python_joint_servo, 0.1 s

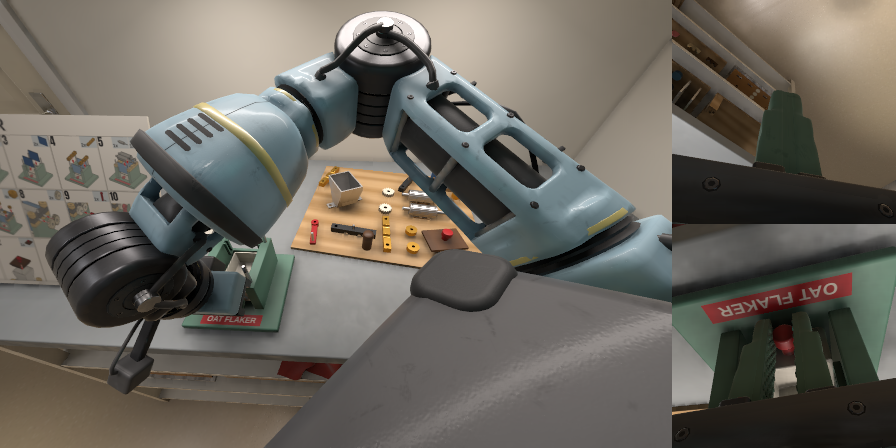R joints 142 11 -108 112 -86 84 -39, 435 -41 34, 22 -22 -95, 70 72 0, 14. L joints 164 69 -96 113 120 -115 35, 374 362 248, 0 0 -100, 26 97 0, 0. Torso joints 361. Base. Head -42 44. Camera 191 -55 386, 54 -48 -69, -67 -75 0
right.servo_j([2.477, 0.200, -1.878, 1.952, -1.497, 1.474, -0.678])
right.gripper.move(0.014)
left.servo_j([2.870, 1.209, -1.682, 1.972, 2.093, -2.011, 0.606])
left.gripper.move(0.000)
torso.move(0.361)
base.move(0.000, 0.000, 0.000)
head.move(-0.730, 0.767)

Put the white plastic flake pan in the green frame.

right.gripper.move(0.029)
